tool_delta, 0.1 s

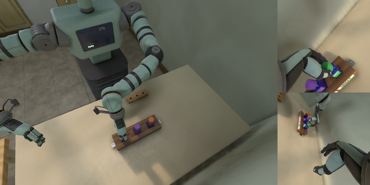R -388 517 118, 14 92 -36, 94 -24 -26, 45, tips 13 10 105, 21 67 105, 5 68 105. L -73 619 173, 0 100 0, -43 0 91, 20, tips 13 -23 104, 20 -55 106, 5 -55 105. Base. Camera 724, 1 83 55, 100 -1 0

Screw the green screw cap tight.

R500501500500500500501t499500500i500500501m500500500 L499500501500501556485t500488497i499509498m500506498 B500500500
